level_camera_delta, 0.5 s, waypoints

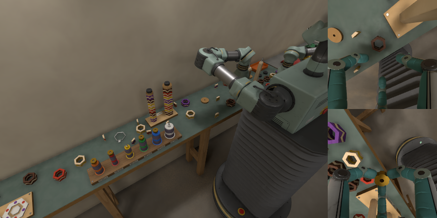R 772 858 1090, 0 100 0, -49 0 -87, 25, tips 0 -21 132, 18 9 132, -18 9 132. L 423 773 958, -1 100 0, 90 1 43, 65, tips 0 41 143, 35 -20 142, -35 -20 142. Base. Camera 924, -5 69 72, 100 7 0

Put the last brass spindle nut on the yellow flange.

R499500500501500500486t500504497i494496496m507496496 L498482502500500500501t500500500i500500500m500500500
